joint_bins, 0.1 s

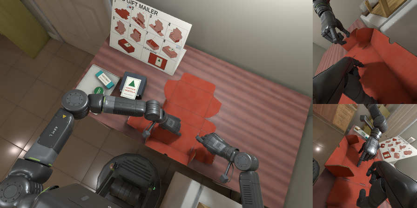R joints 55 67 -64 93 118 -58 -65, 438 -278 961, 4 16 -99, 25 95 17, 25, tips 17 20 106, 16 76 108, 6 43 74, -10 40 66, -22 39 60. L joints 76 11 -97 78 94 -43 -31, 444 -107 904, 4 0 -100, 0 100 0, 69, tips 15 11 123, 16 -103 125, 6 -43 74, -10 -40 66, -21 -39 60. Torso joints 369. Base. Camera 273 -99 1870, 26 12 -96, 44 -90 1

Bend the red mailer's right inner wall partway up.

133 123 130 119 129 119 126 69 128 128 128 128 128 128 128 128 128 128 128 128 128 128 128 128 128 128 128 128 128 128 145 128 128 128 128 128 128 128 128 128 128 128 128 128 128 128 128 128 128 128
